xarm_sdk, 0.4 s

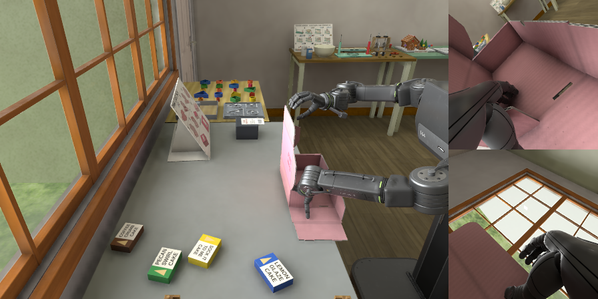R 592 -53 290, 81 32 -50, 41 31 86, 44, tips 13 11 105, 18 68 105, 3 67 105, -11 68 102, -23 69 92. L 571 115 3, 2 -1 -100, 2 100 -1, 81, tips 13 23 96, 17 -102 96, 3 -105 95, -10 -100 96, -23 -92 83. Base. Camera 816 990 706, 3 -88 -48, -100 -3 -2
right.set_servo_cartesian([592.2, -53.4, 290.5, 120.2, 7.0, 115.4])
right.set_gripper_position(463)
right.move_thumb(12.8, 10.9, 104.6)
right.move_index(17.9, 67.7, 105.1)
right.move_middle(3.3, 67.1, 105.3)
right.move_ring(-10.7, 67.8, 102.1)
right.move_little(-22.7, 69.4, 91.8)
left.set_servo_cartesian([571.3, 114.8, 3.4, -179.7, 1.1, 179.1])
left.set_gripper_position(850)
left.move_thumb(12.8, 22.9, 96.0)
left.move_index(17.2, -101.6, 96.4)
left.move_middle(3.2, -104.9, 94.8)
left.move_ring(-10.4, -100.2, 96.4)
left.move_little(-22.7, -92.3, 82.5)
base.move(0.0, 0.0, 0.0)

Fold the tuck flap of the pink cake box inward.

right.set_servo_cartesian([623.2, -37.4, 292.2, 118.3, 8.6, 114.3])
right.move_thumb(12.7, 11.0, 104.6)
right.move_index(17.9, 67.8, 105.2)
right.move_middle(3.5, 66.9, 105.6)
right.move_ring(-10.5, 67.2, 102.4)
right.move_little(-22.8, 69.4, 91.8)
left.set_servo_cartesian([570.8, 116.7, -9.9, -180.4, 0.2, 179.1])
left.move_thumb(12.8, 13.9, 100.0)
left.move_index(17.2, -96.6, 98.4)
left.move_middle(3.2, -101.9, 96.8)
left.move_ring(-10.4, -97.1, 97.9)
left.move_little(-23.4, -94.1, 80.5)
